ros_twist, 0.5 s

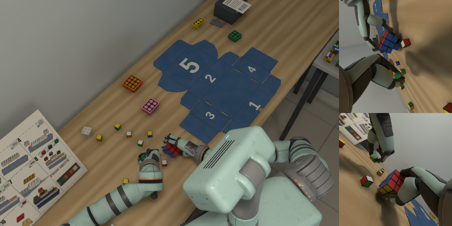R 454 -42 38, 53 26 -80, 74 31 59, 49, tips 12 15 104, 21 77 105, 7 77 105. L 471 74 55, 67 31 -67, -37 93 6, 7, tips 13 -25 104, 14 -51 105, 6 -37 54. Base. Camera -49 246 1185, 47 -26 -84, -49 -87 -1

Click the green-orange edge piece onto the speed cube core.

right_twist: {linear: {x: 0.036, y: 0.001, z: 0.080}, angular: {x: -0.15, y: 0.36, z: 0.03}}
right_gripper: {position: 0.034}
right_thumb: {thumb_x: -0.001, thumb_y: -0.002, thumb_z: 0.000}
right_index: {index_x: 0.000, index_y: 0.004, index_z: 0.000}
right_middle: {middle_x: 0.001, middle_y: 0.004, middle_z: 0.002}
left_twist: {linear: {x: -0.005, y: -0.011, z: 0.001}, angular: {x: -0.03, y: -0.16, z: 0.00}}
left_gripper: {position: 0.000}
left_thumb: {thumb_x: 0.000, thumb_y: 0.000, thumb_z: 0.000}
left_index: {index_x: 0.000, index_y: 0.000, index_z: 0.000}
left_middle: {middle_x: 0.000, middle_y: 0.000, middle_z: 0.000}
cmd_vel: {linear: {x: 0.000, y: 0.000}, angular: {z: 0.000}}
